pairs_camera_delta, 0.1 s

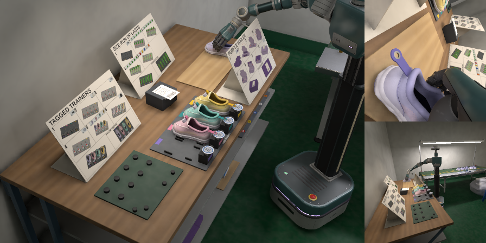R 228 -444 2442, -42 52 74, -47 57 -67, 74, tips 15 2 124, 21 91 125, 4 91 126, -13 92 121, -27 92 108. Base. Camera 2115, 0 -76 -65

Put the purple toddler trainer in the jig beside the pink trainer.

position x=+0 y=+0 z=+0 grip=-10 thumb thumb_x=+0 thumb_y=+8 thumb_z=+0 index index_x=+0 index_y=-7 index_z=+0 middle middle_x=+0 middle_y=-7 middle_z=+0 ring ring_x=+0 ring_y=-8 ring_z=+0 little little_x=+0 little_y=-7 little_z=+1 | base forward=+0 left=+0 turn_left=+0.0
